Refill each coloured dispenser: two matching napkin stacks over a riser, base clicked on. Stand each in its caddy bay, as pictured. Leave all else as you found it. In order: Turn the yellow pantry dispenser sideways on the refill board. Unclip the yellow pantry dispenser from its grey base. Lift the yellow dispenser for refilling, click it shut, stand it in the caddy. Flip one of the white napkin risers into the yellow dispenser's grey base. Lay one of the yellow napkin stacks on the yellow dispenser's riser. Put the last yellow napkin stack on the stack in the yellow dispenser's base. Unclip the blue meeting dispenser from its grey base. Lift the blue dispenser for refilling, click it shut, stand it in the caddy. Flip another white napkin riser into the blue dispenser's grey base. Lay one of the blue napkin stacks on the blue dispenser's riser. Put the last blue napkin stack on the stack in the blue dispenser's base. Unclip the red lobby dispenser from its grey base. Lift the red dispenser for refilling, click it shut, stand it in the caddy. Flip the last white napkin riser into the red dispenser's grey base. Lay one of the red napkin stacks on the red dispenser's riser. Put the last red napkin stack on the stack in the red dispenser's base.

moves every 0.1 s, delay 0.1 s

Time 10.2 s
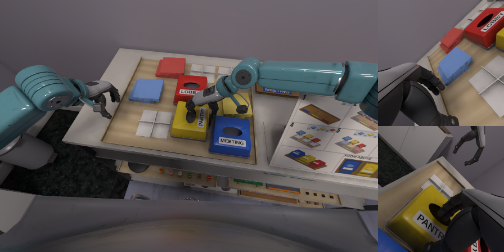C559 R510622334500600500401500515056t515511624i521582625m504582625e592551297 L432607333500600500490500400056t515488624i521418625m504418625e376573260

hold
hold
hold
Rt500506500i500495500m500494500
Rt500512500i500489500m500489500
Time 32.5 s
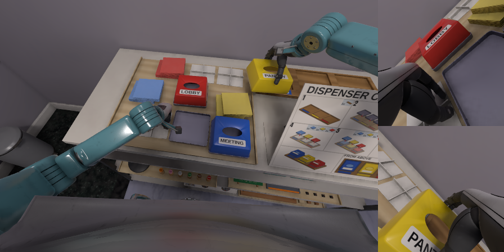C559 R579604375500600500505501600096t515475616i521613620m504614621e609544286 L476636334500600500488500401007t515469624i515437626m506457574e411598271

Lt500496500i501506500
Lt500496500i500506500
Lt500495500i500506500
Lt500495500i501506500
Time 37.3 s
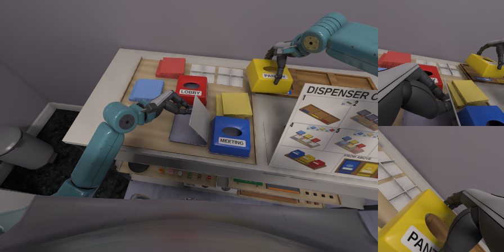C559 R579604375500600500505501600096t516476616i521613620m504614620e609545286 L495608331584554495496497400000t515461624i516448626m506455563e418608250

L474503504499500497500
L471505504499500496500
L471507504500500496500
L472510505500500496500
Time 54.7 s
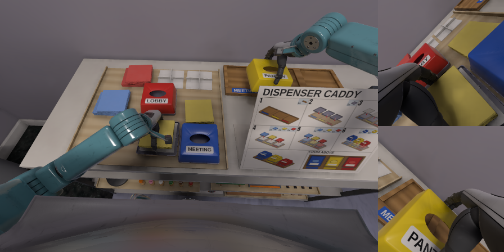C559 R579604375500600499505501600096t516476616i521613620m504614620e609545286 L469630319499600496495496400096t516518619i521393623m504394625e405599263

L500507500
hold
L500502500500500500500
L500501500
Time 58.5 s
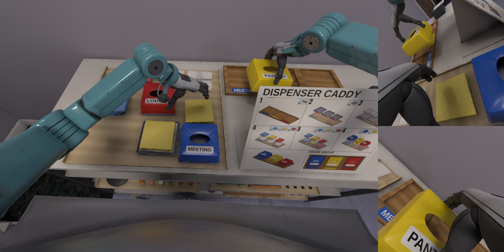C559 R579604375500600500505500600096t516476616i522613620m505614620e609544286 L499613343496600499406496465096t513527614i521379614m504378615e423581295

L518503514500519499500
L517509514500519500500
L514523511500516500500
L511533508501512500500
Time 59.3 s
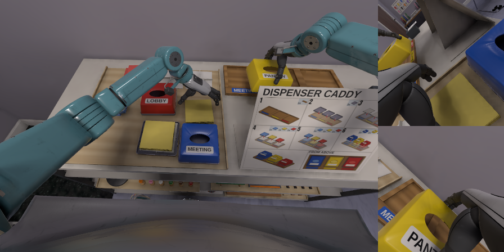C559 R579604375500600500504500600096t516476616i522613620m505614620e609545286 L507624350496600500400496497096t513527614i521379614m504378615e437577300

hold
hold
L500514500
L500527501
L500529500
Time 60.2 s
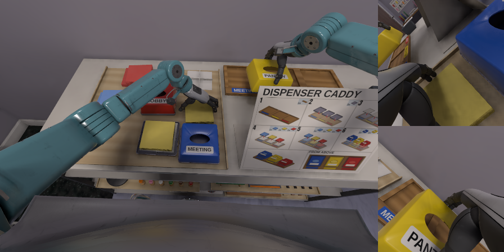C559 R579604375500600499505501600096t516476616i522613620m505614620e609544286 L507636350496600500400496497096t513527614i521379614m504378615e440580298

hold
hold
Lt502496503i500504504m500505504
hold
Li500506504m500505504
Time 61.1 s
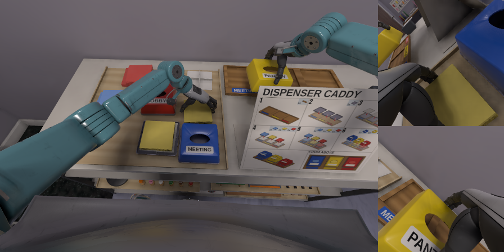C559 R579604375500600500505501600096t516476616i522613620m505614620e609544286 L507636350496600500400496497096t515522617i521389621m504387622e441580298

Lt500502499i500501500m500505503
L500500500m500505502
Li500500499m500506501
hold
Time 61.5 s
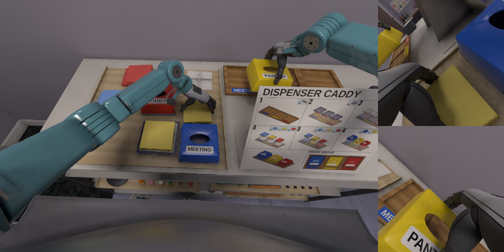C559 R579604375500600500505501600096t516476616i522613620m505614620e609545286 L508636350497600500400497497096t515524617i521390622m504391624e440580298

Lt500499500m501500500
Lt500495502i500502501m501500500
Lt500492503i500505502m500502500
Lm500503501
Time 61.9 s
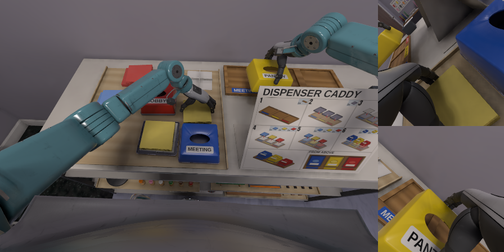C559 R579604375500600500505501600096t516476616i522613620m505614620e609544286 L507636350496600500400496497096t515521618i521391622m504392624e441580298

Lm500505501
Rm499498501 Lt499497501
hold
hold
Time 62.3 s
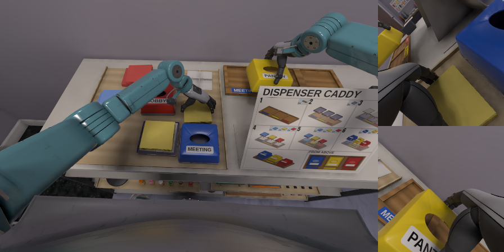C559 R579604375500600500505501600096t516476616i522613620m504614620e609544286 L507636350496600500400496497096t515519618i521391622m504392624e441580298

L499480500500499500500i500504502m500506502
L498460499500498500500
L493453495500493500500
L488459490500487500500
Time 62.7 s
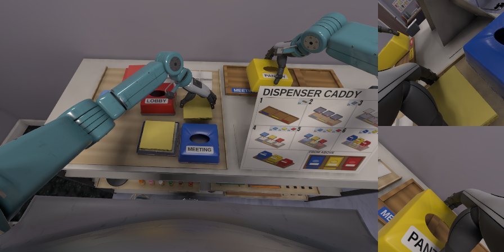C559 R579604375500600500504501600096t516476616i521613620m504614621e609544286 L506623349496600500400496492096t515520618i521392623m504394625e435579299

L485471488500484500500
L484482487499482500500e472504493
L483490487499481500500t500496501m500503500
L483494487500482500500
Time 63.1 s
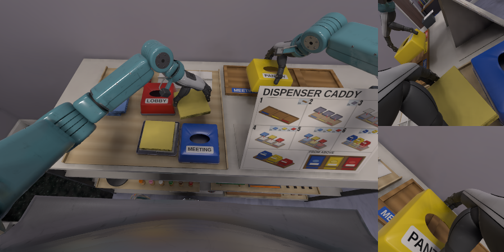C559 R579604375500600499504501600096t516476616i521613620m504614621e609544286 L499614343496600499406496467096t515520618i521393623m504394626e423581296

L483497487500482500500
L483499486499481500500
L483500486499481500500
L483500487500482500500
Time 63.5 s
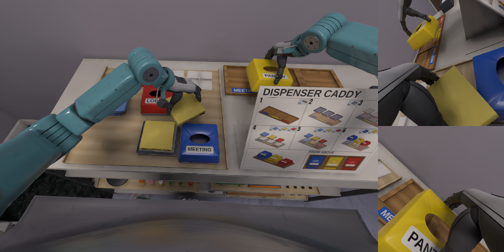C559 R579604375500600499504501600096t516476616i521613620m504614621e609544286 L492613338497600498418496442096t515519618i521393623m504394625e415585290

L483500487500482500500
L483500487500482500500
L484500487499482500500
L483500487499481500500
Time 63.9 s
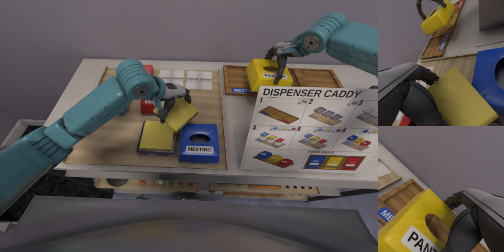C559 R579604375500600500504501600096t516476616i521613620m504614621e609544286 L485613332498600497437497423096t515519618i521393623m504394625e409588283

L483500487500481500500
L483500487500482501500
L484500486500482501500t499498501m500505501
L484500486500482500500
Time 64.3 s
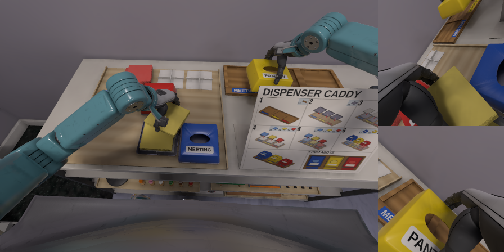C559 R579604375500600499504501600096t516476616i521613620m504614621e609544286 L478613326499600497461497408096t515519618i521393623m504394625e407591278

L483500486500482500500
L483502487499482501500
L484508488499483501500
L486512489500485500500
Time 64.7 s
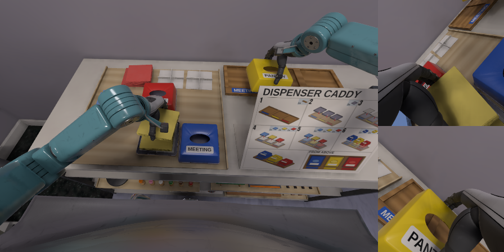C559 R579604375500600500505501600096t516476616i521613620m504614621e609544286 L471614321500600496486496401096t515520618i521393623m504394625e405595272

L492509493500491500500
L497504498
L500501500
L500500500500500501500
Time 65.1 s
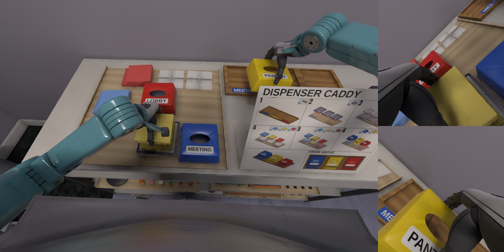C559 R579604375500600499505501600096t516476616i521613620m504614621e609544286 L468617319500600496494496400096t515520618i521393623m504394625e405596269

hold
hold
L500514501502501498500
L499527502503501497500
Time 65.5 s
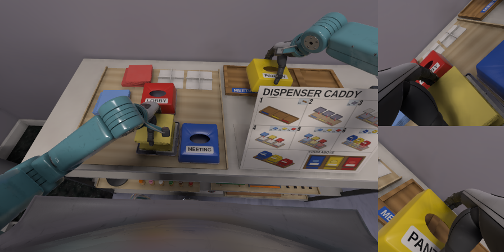C559 R579604375500600500505501600096t516476616i521613620m504614621e609544286 L468617319500600497494497400096t515520618i521393623m504394625e405596269

L499526501
L500517501501500499500
L500508501
L500503500
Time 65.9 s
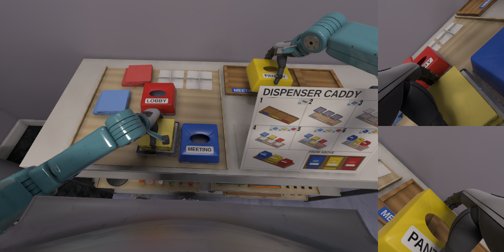C559 R579604375500600500504501600096t516476616i521613620m504614621e609544286 L468627320502600499493499400096t515520618i521393623m504394625e402597263

hold
Rt499501500m501498500
hold
Lt500498500i500501500m500502500
Lt501500500i500500501m500500501
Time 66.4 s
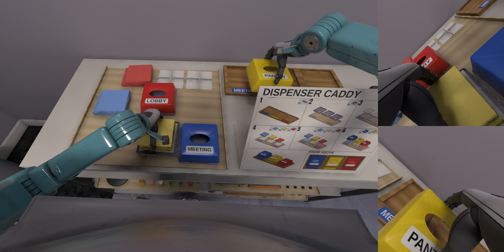C559 R579604375500600500505501600096t515476615i522613620m505614620e609544286 L468627320503600499493499400096t515520618i521393623m504394625e402597263

Lt500501500i500499500m500499500
Lt499502499i500498499m500498499
Lt499502499i500498498m500498498
Lt505503498i500497498m500497498
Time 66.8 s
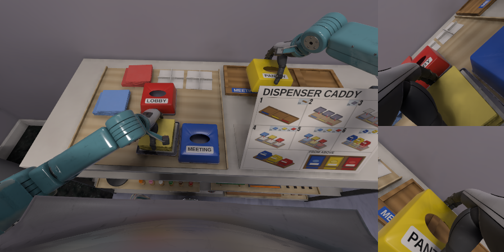C559 R579604375500600499505501600096t515476615i522613620m505614620e609544286 L468627320502600499493499400096t515523617i521391622m504392625e402597263

Lt499508495i500489493m500488492
Li500489493m500487492
Lt498503497m500490493
Lt500499500m500496497
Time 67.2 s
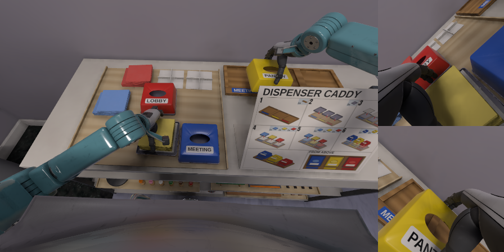C559 R579604375500600500505501600096t515476615i522613620m505614620e609544286 L468627320503600499493499400096t514530612i521380615m504379616e402597263

hold
hold
R477500500 L500480500e499494510
R454500499 L497462501500501500500
R443499499500500499500 L485461503500504500500
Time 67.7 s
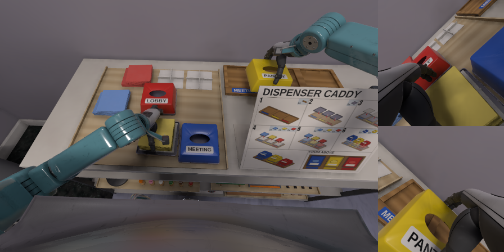C559 R572604375499600500504500600096t515476615i522613620m505614620e605545289 L468621320503600500493500400096t515528613i521379614m504378615e402595267

R444500498 L472472505500508500500
R444499496501500499500 L459485508500512500500
R444500493e473500517 L450495510500514501500
R445500490e472499516 L445499510500515501500
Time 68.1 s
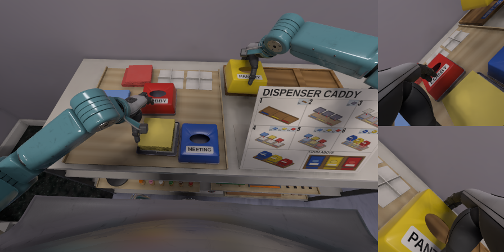C559 R549604374501600500505500600096t515476615i522613620m505614620e595546296 L455612323502600499480500402096t515528613i521379614m504378615e385584263

R447499486e472501514 L445500510500515500500
R448499481501501499500e473502512 L445500511500515500500
R450500478e472502511 L445500511500515500500
R452500474e473502509 L446499510500515500500
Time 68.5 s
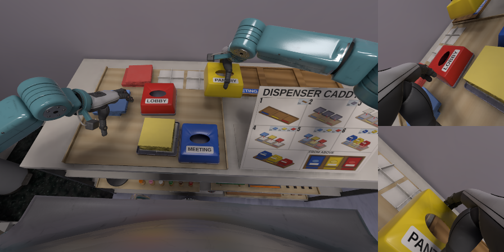C559 R526604367502600501506499600096t515476615i522613620m505614620e583546302 L431612327501600499458499409096t515528613i521379614m504378615e368563253

R454499470e474502508 L446499510501515500500
R456500466t501501501m499498501e474503507 L446500510501515500500
R458500465500500499500e472502506 L449500510501514501500
R460500462 L468499507500509501500
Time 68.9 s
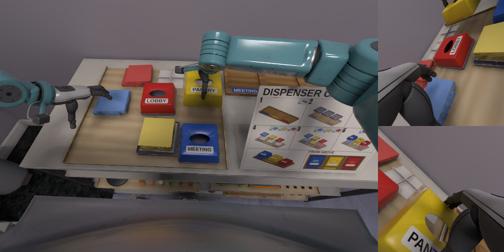C559 R507603354502600502506498600096t516475616i522613620m505614620e572547305 L408611332500600500440500420096t515528613i521379614m504378615e364550249

R461500460 L489500502500504500500
R462500460500500499500
R462500461t498501500
R462500460e462504499
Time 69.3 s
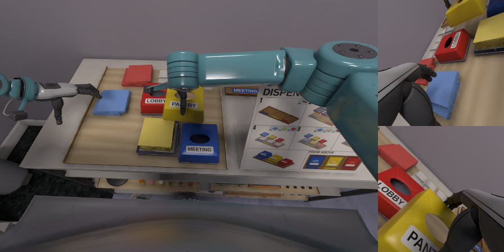C559 R490604338504600502506498600096t517475616i521613620m504614621e558550305 L403611333500600500435500424096t515528613i521379614m504378615e364550249

R463501461e461504497
R467509466500501500500e464512493
R473517473e470523489
R485513485500500500500e483519492
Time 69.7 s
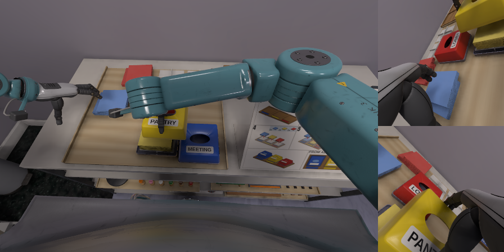C559 R475606323504600502507498600096t516475616i521613620m504614621e543556303 L403611333500600500435500424096t515528613i521379614m504378615e364550249

R495505494
hold
hold
hold
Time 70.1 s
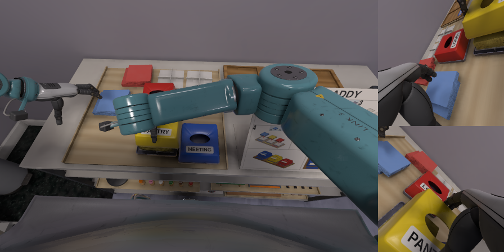C559 R472609320504600502507498600096t516475616i521613620m504614621e542557302 L403611333500600500435500424096t515528613i521379614m504378615e364550249

hold
R491508499501500495500e484507493
R483516497503499491500e471515486
R485523496503499492500e475523484
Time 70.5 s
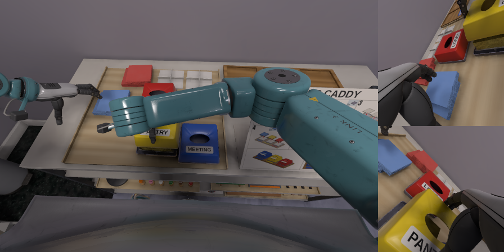C559 R469612319510599504506496600096t515475616i521613620m504614621e536561299 L403611333500600500435500424096t515528613i521379614m504378615e364551249

R494526498503500494500e487527484
R500523500e495525486
R500517499502500499500e498520489
R498510498e498514492
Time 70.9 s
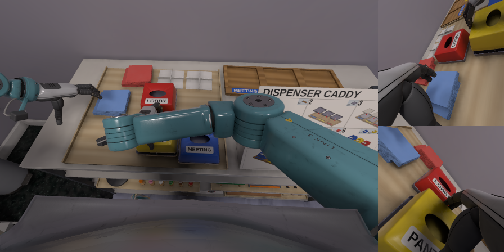C559 R468621319516598507506492600096t515475616i521613620m504614621e532571293 L403611333500600500435500424096t515528613i521379614m504378615e364550249

R496504497500500500500e497509494
R497502499497500500500
R499503501495500501500
R499502502
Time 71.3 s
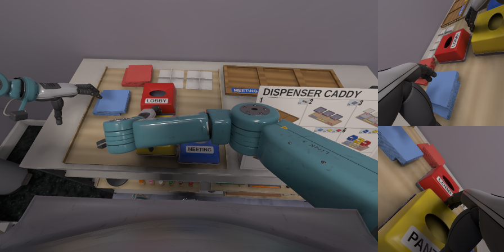C559 R467623318516599503506496600096t515475616i521613620m504614621e531573292 L403611333500600500435500424096t515528613i521379614m504378615e364550249

R499501502
R500501501500500502500
R502502501500500504500
R503502501500500504500
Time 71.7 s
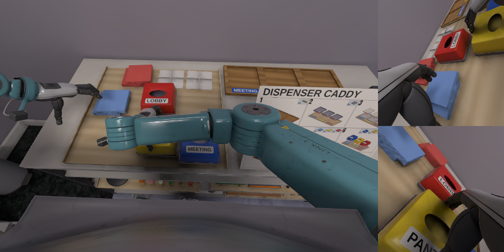C559 R467624319513599503506496600096t515475615i521613620m504614621e533574292 L403611333500600500435500424096t515528613i521379614m504378615e364550249

R502502500500500504500
R502503500
R501503500
R500502500
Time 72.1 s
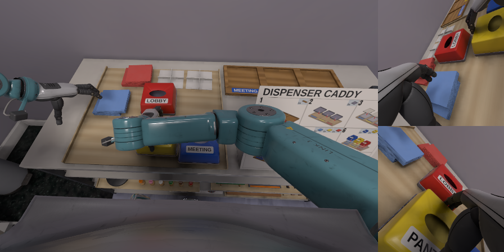C559 R467625319509600503506497600096t515475615i521613620m504614621e535575292 L403611333500600500435500424096t515528613i521379614m504378615e364550249

hold
hold
Rm501498500
hold
hold
R499501500
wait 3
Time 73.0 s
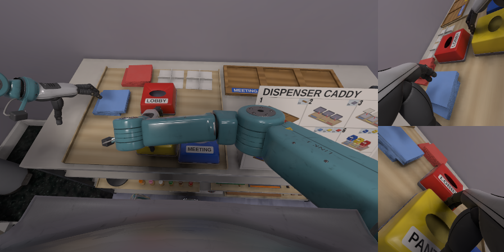C559 R467625319509600503506497600096t515475615i521613620m505614620e535575292 L403611333500600500435500424096t515528613i521379614m504378615e364550249

R499505499t501505502i500487504m500497501
R500510499t501509504i500484505m500495501
R500512500i500483505m500494501
R500516500t502507503i500481506
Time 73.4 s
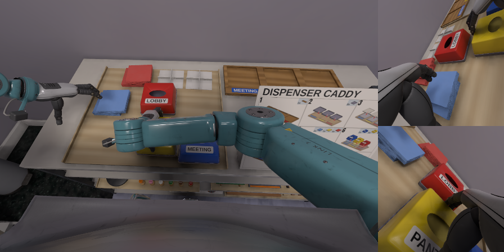C559 R467626319509600503506496600096t514477617i521614620m504614620e535576292 L403611333500600500435500424096t515528613i521379614m504378615e364550250

R500515500t502514505i500487504e499509493
hold
hold
hold
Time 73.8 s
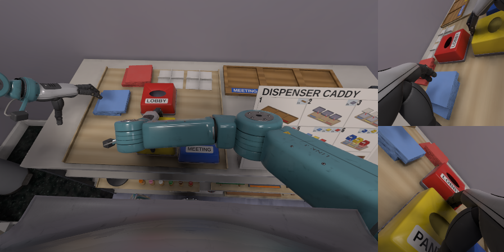C559 R467627319509600503506496600096t513477617i520616618m504616619e534577291 L403611333500600500435500424096t515528613i521379614m504378615e364551250

hold
R502506501t503512504i501486505m500493502
R502500501
R501495501
R501490501t501510504i500488505m500494502
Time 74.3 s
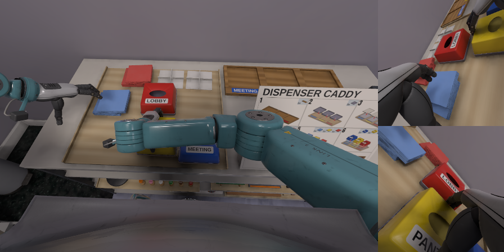C559 R467626319509600503506497600096t516477617i520615618m504615620e535577291 L403611333500600500435500424096t515528613i521379614m504378615e364550249

R500490501t498510504
hold
R500499500
Ri500489504
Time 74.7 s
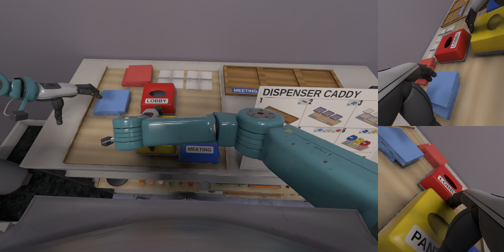C559 R467624319509600503506497600096t514477617i520615619m504615620e535576291 L403611333500600500435500424096t515528613i521379614m504378615e364550249

hold
R500490500 L505500503500496500500
R500472500 L514499508500489500500
R503458504e501477515 L521498512500484500500
R507455510500501500500e506463522 L523498513500482500500
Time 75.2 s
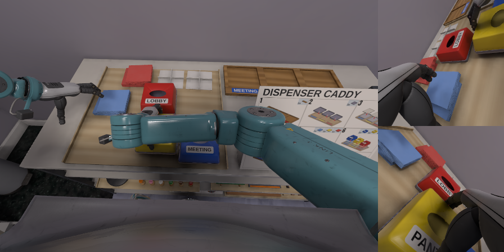C559 R467617319509600503506497600096t514477617i520615619m504615620e535572294 L407611335500600500443500418096t515528613i521379614m504378615e365554251

R515461520e513456524 L523499513500482500500
R522470531500502500500e521459521 L523498513500482500500
R528478538500502500500e526464518 L523498513500482500500
R531484542500502500500e528473513 L523498514500482500500
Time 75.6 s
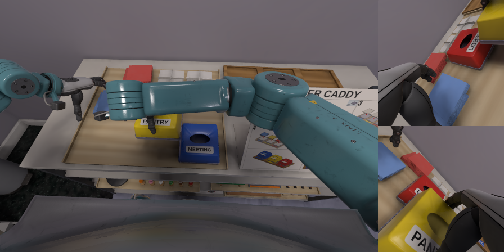C559 R475602329509600503508496600096t514477617i521615619m504615620e543555303 L416610341500600499467499406096t515528613i521379614m504378615e371565258

R532486543500503500500e527483508 L523498514500482500500
R532486543500503500500e525488505 L523498513500482501500
R533487542500502500500e524490504 L518498510501486501500
R535487541500502500500e523490503 L509499505501493500500
